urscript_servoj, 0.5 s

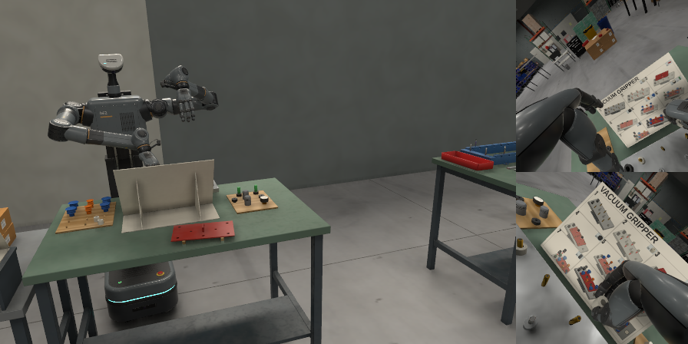R joints 80 27 -91 109 38 -75 97, 496 133 145, 0 0 -100, 97 23 0, 15, tips 16 30 123, 25 60 124, 6 62 124, -14 42 57. L joints 18 91 15 133 86 -88 48, 476 299 426, 0 0 -100, -100 0 0, 96, tips 17 13 122, 29 -106 123, 6 -107 125, -18 -107 121. Torso joints 705. Base. Camera 2308 21 692, -90 32 -29, 34 94 -4
servoj([1.3949, 0.4721, -1.5814, 1.8992, 0.6711, -1.3051, 1.6852]) # right
rq_move(216) # right
set_thumb([0.016, 0.030, 0.123]) # right
set_index([0.025, 0.060, 0.124]) # right
set_middle([0.006, 0.062, 0.124]) # right
set_ring([-0.014, 0.042, 0.057]) # right
servoj([0.3107, 1.5967, 0.2693, 2.3198, 1.5036, -1.5281, 0.8397]) # left
rq_move(0) # left
set_thumb([0.017, 0.013, 0.122]) # left
set_index([0.029, -0.106, 0.123]) # left
set_middle([0.006, -0.107, 0.125]) # left
set_ring([-0.018, -0.107, 0.121]) # left
set_torso([0.705])
set_base([0.000, 0.000, 0.0000])

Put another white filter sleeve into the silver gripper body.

servoj([1.4544, 0.2647, -1.5977, 1.6960, 0.7170, -1.1040, 1.4686]) # right
rq_move(254) # right
set_thumb([0.018, 0.042, 0.120]) # right
set_index([0.025, 0.054, 0.123]) # right
set_middle([0.006, 0.057, 0.122]) # right
set_ring([-0.013, 0.042, 0.056]) # right
servoj([0.3121, 1.5972, 0.2680, 2.3195, 1.5044, -1.5273, 0.8403]) # left
